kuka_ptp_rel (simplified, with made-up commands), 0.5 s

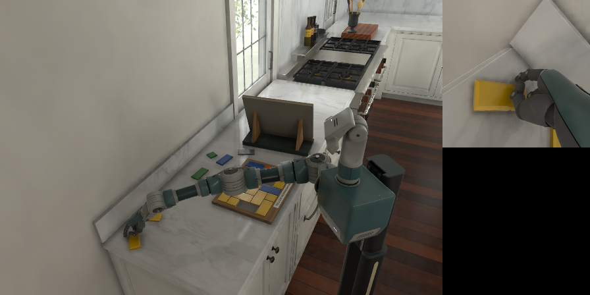R joints 80 21 -75 22 -125 54 -141, 801 -326 8, 0 1 -100, 87 -50 0, 0, tips 32 78 94, 29 111 121, 5 40 64, -10 37 58, -22 37 54. Torso joints 711. Base. Camera 660 753 1110, -19 -81 -55, -96 27 -6

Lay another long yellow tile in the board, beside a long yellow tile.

PTP_REL {A1 -2.83, A2 14.02, A3 -2.16, A4 27.46, A5 -3.96, A6 6.88, A7 13.51}
SET_index({index_x 0.0, index_y -0.3, index_z -0.2})
